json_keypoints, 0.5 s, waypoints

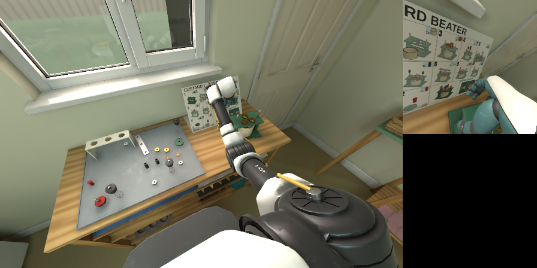R 597 -448 1045, 1 -2 -100, 65 -76 2, 52, tips 15 13 125, 24 80 126, 6 80 126, -10 40 66, -21 39 60. Base. Head -25 48. Camera 65 -38 1542, 60 -28 -75, -42 -91 0
{"arm": {"points": [595.8, -445.8, 1165.2, 573.4, -420.8, 1044.5, 619.9, -475.3, 1045.9], "thumb": [15.4, 13.3, 124.9], "index": [24.2, 79.7, 125.6], "middle": [6.0, 80.2, 125.7], "ring": [-9.6, 40.2, 66.0], "little": [-21.4, 39.0, 59.6]}, "base": [0.0, 0.0, 0.000], "head": [-0.438, 0.836]}

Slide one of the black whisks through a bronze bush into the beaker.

{"arm": {"points": [639.8, -325.9, 1174.2, 608.9, -310.2, 1053.9, 671.2, -345.2, 1054.6], "thumb": [15.0, 12.7, 124.8], "middle": [6.0, 80.4, 125.7], "ring": [-9.7, 40.2, 65.9], "little": [-21.2, 39.0, 59.6]}, "base": [-0.1, 0.0, 0.000]}
